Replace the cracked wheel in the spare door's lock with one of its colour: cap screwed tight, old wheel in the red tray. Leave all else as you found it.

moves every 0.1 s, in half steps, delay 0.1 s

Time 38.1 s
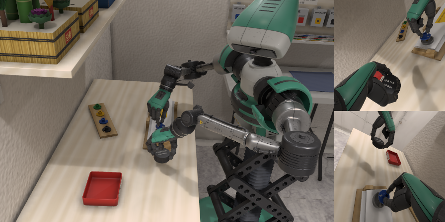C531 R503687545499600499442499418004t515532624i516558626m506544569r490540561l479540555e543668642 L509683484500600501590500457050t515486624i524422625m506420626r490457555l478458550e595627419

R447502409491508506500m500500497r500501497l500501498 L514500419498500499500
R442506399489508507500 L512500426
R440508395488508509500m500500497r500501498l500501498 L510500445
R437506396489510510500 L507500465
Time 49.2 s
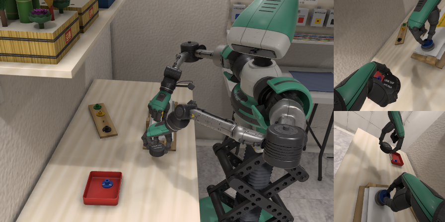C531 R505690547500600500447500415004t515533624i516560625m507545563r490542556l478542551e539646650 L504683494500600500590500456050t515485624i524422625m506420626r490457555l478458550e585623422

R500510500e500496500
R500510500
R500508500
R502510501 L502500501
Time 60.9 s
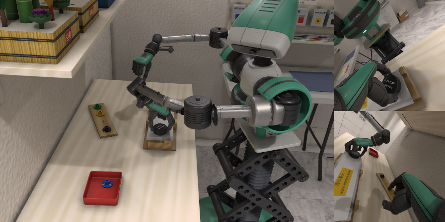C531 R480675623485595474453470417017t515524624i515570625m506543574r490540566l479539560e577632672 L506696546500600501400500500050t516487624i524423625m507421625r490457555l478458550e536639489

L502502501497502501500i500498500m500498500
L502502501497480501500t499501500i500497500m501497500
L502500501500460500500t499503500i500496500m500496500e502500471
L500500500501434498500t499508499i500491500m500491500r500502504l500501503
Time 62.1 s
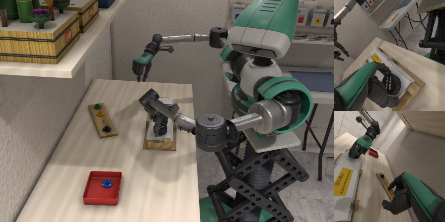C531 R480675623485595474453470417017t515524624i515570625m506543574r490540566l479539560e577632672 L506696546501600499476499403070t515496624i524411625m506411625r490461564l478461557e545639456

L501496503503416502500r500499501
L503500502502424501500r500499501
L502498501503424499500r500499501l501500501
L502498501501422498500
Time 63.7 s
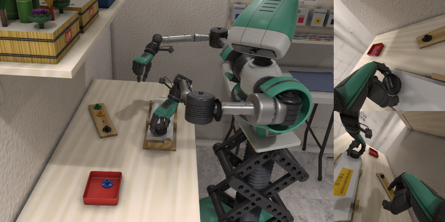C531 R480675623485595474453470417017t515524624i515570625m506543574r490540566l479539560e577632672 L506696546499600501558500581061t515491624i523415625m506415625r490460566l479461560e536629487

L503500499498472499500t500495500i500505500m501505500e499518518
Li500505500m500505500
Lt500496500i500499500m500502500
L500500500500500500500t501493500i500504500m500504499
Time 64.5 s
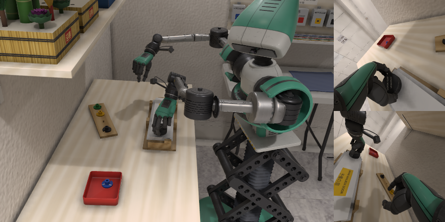C531 R480675623485595474453470417017t515524624i515570625m506543574r490540566l479539560e577632672 L506696546500600500544500590051t515485624i524419625m506420625r490460564l479461558e536632489

L500498500500578500500l501500498e508462449
L500498500500596500500m500517496r500500497l500500498
L500498500500604500500r500500497l500500498
L499498502500606500500
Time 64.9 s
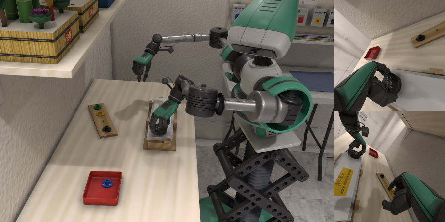C531 R480675623485595474453470417017t515524624i515570625m506543574r490540566l479539560e577632672 L506696546500600500582500557050t515485624i523419625m506420625r491460561l479460556e537624479

L499498502499606502500i499518497r500499497l500499498e531486411
L499498502499606502500
L500498500500606500500e538492422
L500498500500602500500t503468492r499499498l500499498e535488439
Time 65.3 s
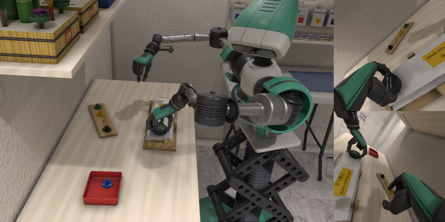C531 R480675623485595474453470417017t515524624i515570625m506543574r490540566l479539560e577632672 L506697546500600500599500484050t514485624i523420625m506421625r491459558l479460553e543621461

L502498501502590501500
L501498503502580501500
L499498502500574500500r500498499l500499499
L497498501499570502500
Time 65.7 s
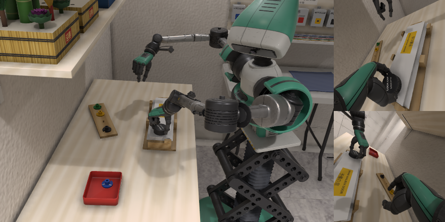C531 R480674623485595474453470417017t515524624i515570625m506543574r490540566l479539560e577632672 L507697546501600500568499426050t515485624i524420625m506421625r490459556l478459551e548619452

L499498502501568503500e497552489
L500500500500572500500e495592490
L501500498500584500500e488602509
L501500498500596500500
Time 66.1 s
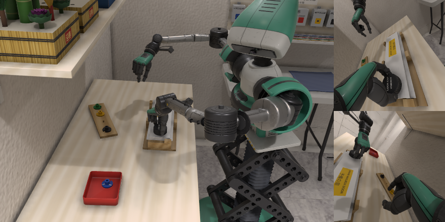C531 R480675623485595474453470417017t515524624i515570625m506543574r490540566l479539560e577633672 L506697546500600500524500403050t515486624i524420625m506421625r490457555l478458551e548629450

L503502502500604500500
L503502502498608499500
L503502502498608499500e463512592
L502502501500606500500
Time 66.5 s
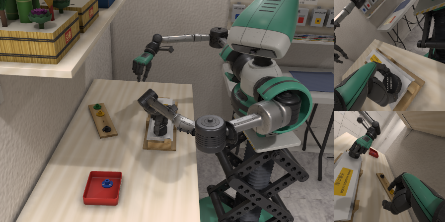C531 R480675623485595474453470417017t515524624i515570625m506543574r490540566l479539560e577632672 L506697546500600500453500411050t515485624i524420625m506421625r490457555l478458551e542642461

L503502499499606502500
L504502500497604501500e480488602
L504502500497592501500
L502502501497574501500t501477496i499512499m500511498
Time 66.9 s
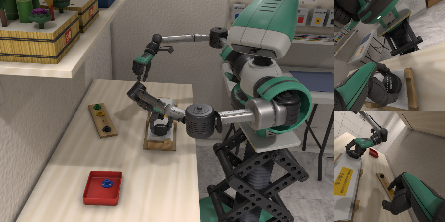C531 R480675623485595474453470417017t515524624i515570625m506543574r490540566l479539560e577632672 L506697547501600501403501476050t515486624i524420625m506421625r490457555l478458551e536641486

L500502500496550502500t500493500i500503500m500503500
L501500498496530502500t499501500i500499500m500499500
Lt499501500i500499500m500499500
L498502499499494502500t499501500i500498500m500498500
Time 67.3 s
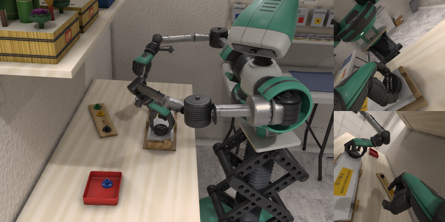C531 R480675623485595474453470417017t515524624i515570625m506543574r490540566l479539560e577632672 L507696547501600500400501506053t516487625i524420625m506421626r490457555l478458551e536640492

L498502499499472502500t500501500i500497500m500497500
L499500497500450500500t500507500i500494500m500494500r500501502l500501501e501502456
L499500497500424500500t500508500i500491500m500491500r500502504l500502504
L499500497500404500500t500506500i500495500m500494500r500502507l501503504
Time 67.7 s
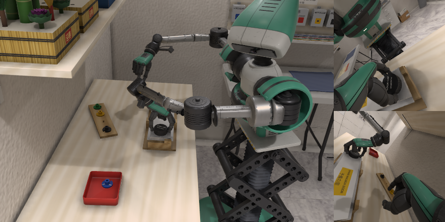C531 R480675623485595474453470417017t515524624i515570625m506543574r490540566l479539560e577632672 L506697547500600500401500489059t515490625i524416625m506417626r490457556l478458551e536641488

L498498499502396501500r500500505l501502505e522504399
L498498499502394501500i500501500r500501503l500500503
L499496497502394501500r500500502l500500503
L501498498503394499500t500499500r500500502l500500503e538486406
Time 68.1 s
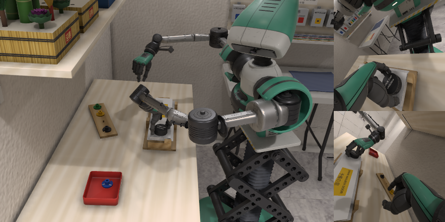C531 R480674623485595474453470417017t515524624i515570625m506543574r490540566l479539560e577632672 L506697546500600499432499426070t515496625i524411625m506411626r490459562l479461556e540641468

L500498500503394499500r500500502l500500502
L500498500502398501500r500500502l501500502
L502498501503408502500e526450457
L502498501503418502500r500501501
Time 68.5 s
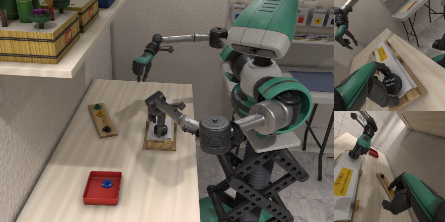C531 R480675623485595474453470417017t515524624i515570625m506543574r490540566l479539560e577632672 L506697546501600499501499400069t515495625i524411625m506411626r490459565l478461559e547637452

L502498501502424501500r500501501
L502498501501424498500e502480501
L502500501501420498500
L500500500502410501500
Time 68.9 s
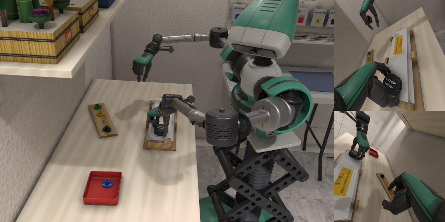C531 R480674623485595474453470417017t515524624i515570625m506543574r490540566l479539560e577632672 L507697546501600500561499421069t515495625i524411625m506411626r490460566l479461560e549628449

L499498502502402501500
L499498502502396501500e466510556
L501500503500394500500
L499498502500392500500e459512587
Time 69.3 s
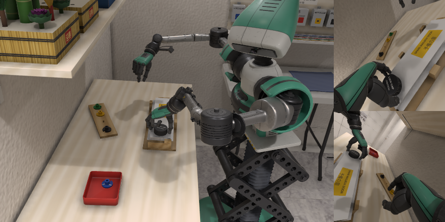C531 R480675623485595474453470417017t515524624i515570625m506543574r490540566l479539560e577632672 L507697546501600501595500470069t515495625i524411625m506411626r490460566l479461560e545630455

L502500501498392499500
L503500499498394499500e471524594
L503500499499396497500i500501500m500501500e479510592
L502500501499404497500t500496500i500505500m500505500e485482587
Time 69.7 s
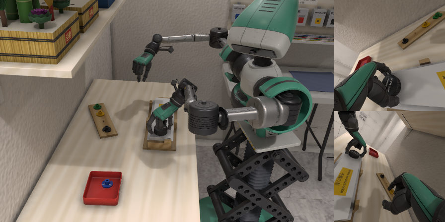C531 R480674623485595474453470417017t515524624i515570625m506543574r490540566l479539560e577632672 L506697546499600501585500553069t515495625i524411625m506411626r490460566l479461560e537634477

L502500501498418499500e490470574
L502498501498442499500t500496500i500505500m501505500
L503498499498464499500t500496500i500505500m501505500
L501500498501480498500t500496500i500505500m500505500
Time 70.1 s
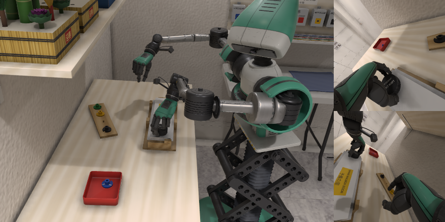C531 R480675623485595474453470417017t515524624i515570625m506543574r490540566l479539560e577632672 L506697547499600500550500587061t515492625i524416625m506416626r490460566l479461560e536631487

L501500498t500496500i500505500m500500499
Lt500496500i500505500
Lt500496500i500499500
Lt500494500i499504500m500504500
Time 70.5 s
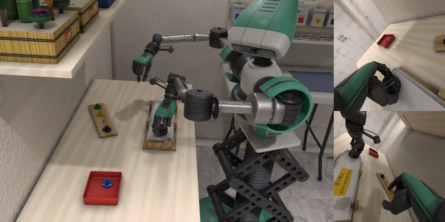C531 R480675623485595474453470417017t515524624i515570625m506543574r490540566l479539560e577632672 L506697546500600500542500591054t515487625i524420626m507417625r490460566l479461560e536632489

L502500501500518500500t501482498i499510499m500511499r500500498l500500498e501482494
L500500500500542500500t502472494i498517497m499516497r500500497e503466480
L500498500500570500500t501470493i498518497m499516496l501500497
L500500500499590502500t501469492i498519497m500517496r500500497
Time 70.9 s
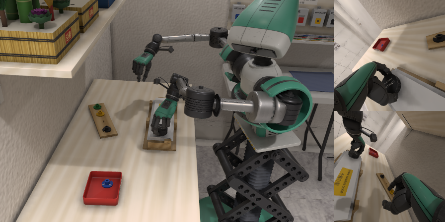C531 R480675623485595474453470417017t515524624i515570625m506543574r490540566l479539560e577632672 L506697546500600500566500576050t516485625i524421625m506419625r490460563l479461558e536627484

L498498499499602502500r500500497l501500497
L498498499499604502500
L498498499499604502500t501468492r500500497l500500498
L501498498499604502500r500500497l500500498e534486413
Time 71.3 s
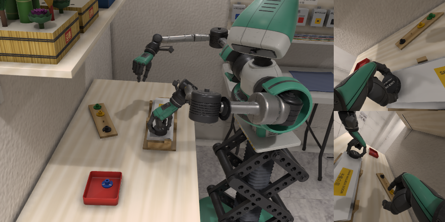C531 R480675623485595474453470417017t515524624i515570625m506543574r490540566l479539560e577632672 L506697547500600500598500520050t516486624i524422626m506420625r491460561l479461555e539624472

L499498497500604500500
L499498497500604500500r499499498l500499498e538486430
L498498499500596500500
L498498499500584500500
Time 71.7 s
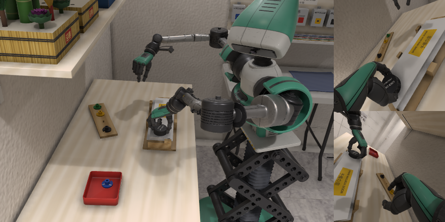C531 R480675623485595474453470417017t515524624i515570625m506543574r490540566l479539560e577632672 L507697546501600500585499448050t516486624i524422626m506420625r490460558l479460553e546622456

L497498498502576501500r500499499l500499499
L496498500502570501500
L496498500502568501500
L497498501500568500500r500499499l500499499e496570491
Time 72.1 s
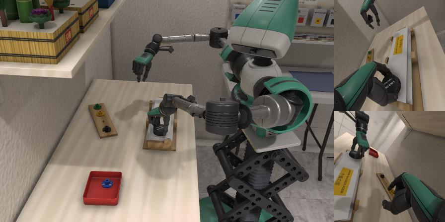C531 R480675623485595474453470417017t515524624i515570625m506543574r490540566l479539560e577632672 L507697546500600500541500409050t516486625i524422626m506420625r490459557l478459552e548622451

L498500499500576500500e491604499
L498500499498586499500
L498502499498596499500r499498499
L500502500498602499500
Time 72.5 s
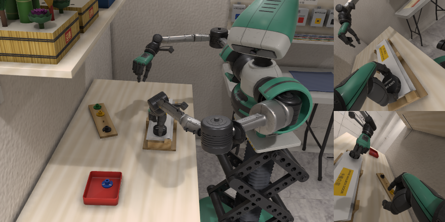C531 R480675623485595474453470417017t515524624i515570625m506543574r490540566l479539560e577633672 L507697546500600499490499400050t516486625i524422626m507420625r490458556l478458551e547636452

L500502500501596498500
L500500500501582498500e469510575
L502500501498566499500
L501500503498550499500
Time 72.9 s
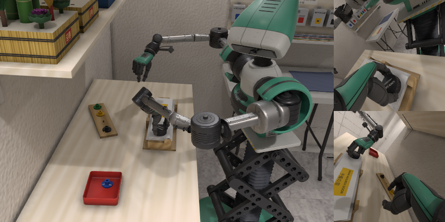C531 R480674623485595474453470417017t515524624i515570625m506543574r490540566l479539560e577632672 L506697546500600501429500429050t516486625i524422626m507421625r490457555l478458551e540642468

L501500503498540499500
L502502501498536499500
L502502501498534499500
L502500501498532499500t498468492e493488535
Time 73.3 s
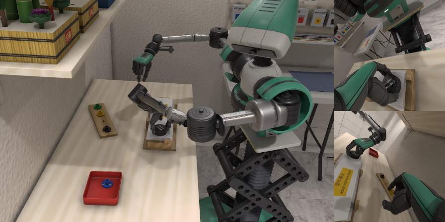C531 R480675623485595474453470417017t515524624i515570625m506543574r490540566l479539560e577632672 L506697546500600501415500448050t517486625i524422626m506421625r490457555l478458551e538642475

L503500502498530499500
L503500502497530501500
L504502500498528499500
L503500499498528499500
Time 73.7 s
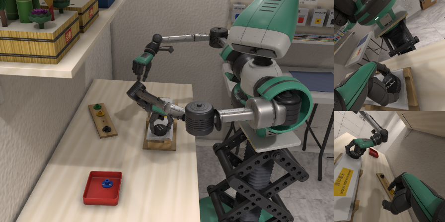C531 R480675623485595474453470417017t515524624i515570625m506543574r490540566l479539560e577632672 L506697546500600500406500466050t518486625i523422626m506421625r490457555l478458551e537641481

L503500502498526499500t495467492i499517497m500514496e496492526
L503500502498518499500
L503500499500514500500
L503500499500512500500
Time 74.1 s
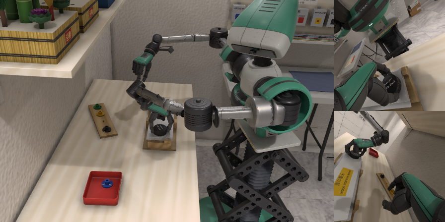C531 R480675623485595474453470417017t515524624i515570625m506543574r490540566l479539560e577633672 L506697546500600500402500480050t519486625i523422626m506422625r490457555l478458551e536640485

L503500502500512500500t493467492
L502500501498510499500
L502500501498512499500
L503500502500512500500
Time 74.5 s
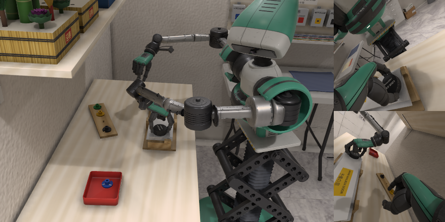C531 R480675623485595474453470417017t515524624i515570625m506543574r490540566l479539560e577632672 L506697546500600500401500486050t519486625i523422626m505422625r490457555l478458551e536640487

L504500500500512500500t491467491
L500500500500498500500
Lt489467491i500517497
hold
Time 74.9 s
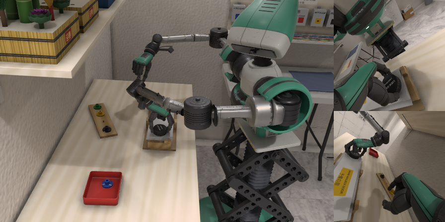C531 R480675623485595474453470417017t515524624i515570625m506543574r490540566l479539560e577632672 L506697546500600500401500487050t519486625i523422626m505422625r490457555l478458551e536640488

hold
Lt489467491i499516497
L502498501500500500500t495484498i500508499m501507499
L502498501500496500500t500501500i499500500m500501500
L502500501500494500500i500499500m500499500
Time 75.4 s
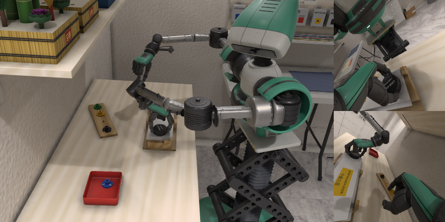C531 R480675623485595474453470417017t515524624i515570625m506543574r490540566l479539560e577632672 L506697546500600500401500485050t518487625i524422626m505421625r490457555l478458551e536640487

L500500500500494500500t500501500i500498500m500498500
L500498500500496500500t500501500i500498500m500498500
L500496500t500502500i500497500m500497500
L500488500t498507500i500492500m500492500r500502504l501502502
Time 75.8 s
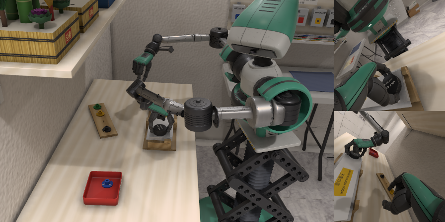C531 R480675623485595474453470417017t515524624i515570625m506543574r490540566l479539560e577632672 L506697547500600500402500481056t519490625i524419626m505419625r490457555l478458551e536640486

L500474500t497511500i500488500m500487500l500501503
L502456497500496500500t497512500i500486500m501486500r500502507l501502506
L503438490500492500500m501491500r500500504l500501503e501468479
L504432479500484500500r500500503l501502503e503466464
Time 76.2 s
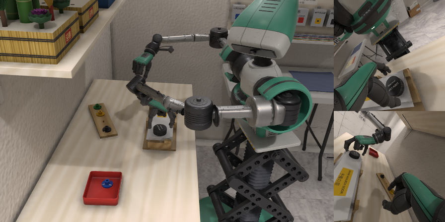C531 R480675623485595474453470417017t515524624i515570625m506543574r490540566l479539560e577632672 L506690546500600500402500479081t516501625i524406626m506405625r490459561l478460555e536638485

L504438470500474500500r500500502l501501503e509472447
L506450464501466498500r500500502e514480434
L508454460501464498500r500500502
L506462466501470498500r500500502l500500501
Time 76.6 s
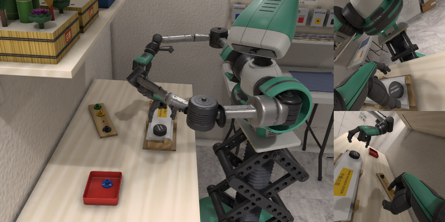C531 R480675623485595474453470417017t515524624i515570625m506543574r490540566l479539560e577632672 L507678540500600500408500460085t515503625i524403626m506403625r490459564l479461559e538632475

L503474476500478500500
L503486488500488500500r500501501
hold
L500498500
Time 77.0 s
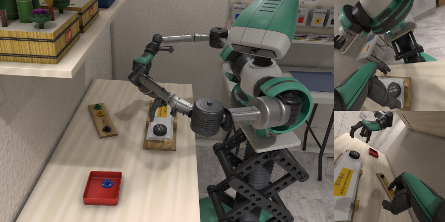C531 R480675623485595474453470417017t515524624i515570625m506543574r490540566l479539560e577632672 L508673535500600500414500448085t515503625i524403626m506403625r490460566l478461559e540630466

hold
hold
hold
hold
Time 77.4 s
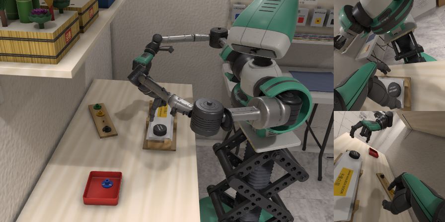C531 R480675623485595474453470417017t515524624i515570625m506543574r490540566l479539560e577632672 L508673535500600500414500448085t515503625i524403626m506403625r490460566l478461559e540630466

hold
hold
hold
hold
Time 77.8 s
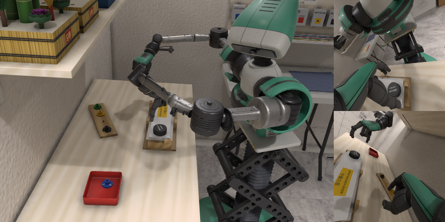C531 R480675623485595474453470417017t515524624i515570625m506543574r490540566l479539560e577632672 L508673535500600500414500448085t515503625i524403626m506403625r490460566l478461559e540630466

hold
hold
hold
hold
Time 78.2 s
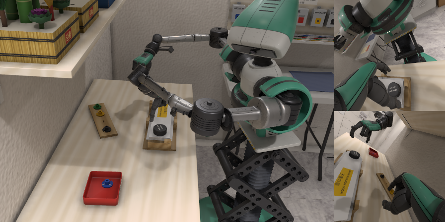C531 R480675623485595474453470417017t515524624i515570625m506543574r490540566l479539560e577632672 L508673535500600500414500448085t515503625i524403626m506403625r490460566l478461559e540630466

done
